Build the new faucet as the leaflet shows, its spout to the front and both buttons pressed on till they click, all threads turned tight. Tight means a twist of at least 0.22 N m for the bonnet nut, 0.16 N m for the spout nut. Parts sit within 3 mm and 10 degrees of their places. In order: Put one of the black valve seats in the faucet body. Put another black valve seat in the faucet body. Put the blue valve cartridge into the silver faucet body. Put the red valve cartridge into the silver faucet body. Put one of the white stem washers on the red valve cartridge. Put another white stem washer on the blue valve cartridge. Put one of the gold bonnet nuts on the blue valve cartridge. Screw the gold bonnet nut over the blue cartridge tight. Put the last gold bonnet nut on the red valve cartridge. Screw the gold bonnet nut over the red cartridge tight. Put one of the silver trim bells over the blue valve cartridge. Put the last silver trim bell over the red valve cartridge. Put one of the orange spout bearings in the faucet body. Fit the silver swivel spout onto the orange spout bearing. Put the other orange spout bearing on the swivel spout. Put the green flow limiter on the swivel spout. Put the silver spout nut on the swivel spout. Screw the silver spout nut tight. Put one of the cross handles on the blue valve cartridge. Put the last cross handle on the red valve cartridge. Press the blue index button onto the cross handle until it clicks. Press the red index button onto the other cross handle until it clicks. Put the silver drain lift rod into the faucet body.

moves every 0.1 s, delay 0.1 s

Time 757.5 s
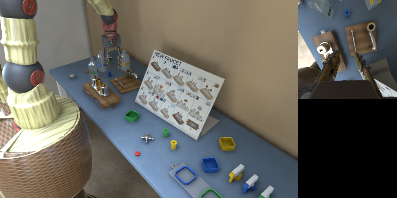C536 R453666554499600499592501538055e420523483

R538508536501489499500
R538509536501489500500
R533512531501490500500
R526514524501491499500
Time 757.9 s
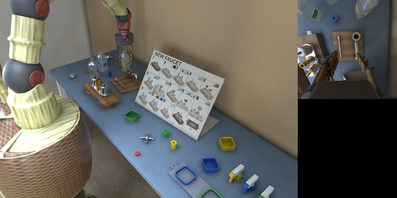C536 R468670569499600499585501552063e429533494

R516515515501494499500
R509513508501496499500
R503509502
R501505500
